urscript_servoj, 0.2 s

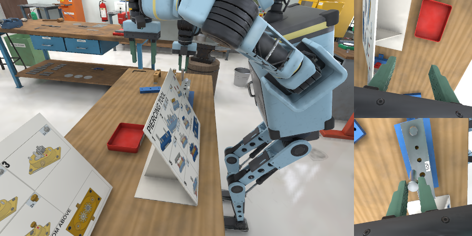R joints 119 24 -82 105 -83 98 -8, 442 -62 1041, 1 0 -100, -100 0 -1, 19. L joints 146 31 -109 75 -63 97 -49, 560 220 1160, -1 0 -100, 100 1 -1, 57. Torso joints 433. Base. Camera 372 885 1380, 7 -83 -56, -99 -12 5
servoj([2.0801, 0.4156, -1.4345, 1.8395, -1.4478, 1.7145, -0.1369]) # right
rq_move(211) # right
servoj([2.5546, 0.5381, -1.8995, 1.3031, -1.0940, 1.6890, -0.8539]) # left
rq_move(123) # left
set_torso([0.433])
set_base([0.000, 0.000, 0.0000])

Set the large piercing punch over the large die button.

servoj([2.0597, 0.3677, -1.4486, 1.8620, -1.4597, 1.6895, -0.0694]) # right
rq_move(255) # right
servoj([2.5602, 0.5324, -1.9162, 1.3009, -1.0840, 1.6790, -0.8580]) # left
set_torso([0.434])
set_base([0.000, 0.000, 0.0001])
